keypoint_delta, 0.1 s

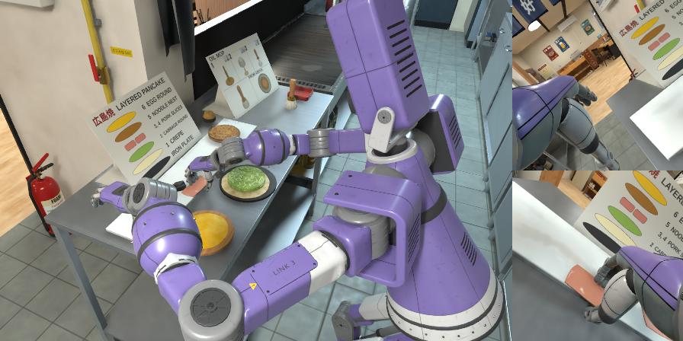R -182 801 971, -12 99 10, -90 -15 40, 44, tips 15 19 124, 21 79 125, 4 77 125, -12 73 122. L -323 634 655, -28 94 19, 78 34 -53, 96, tips 15 12 123, 21 -106 124, 4 -106 125, -13 -107 122. Base. Camera 824, 1 60 80, 100 -2 0

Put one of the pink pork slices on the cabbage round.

R509505496480499509496496502t500504500i500494500m500495500r500497500 L500500500 B500500500
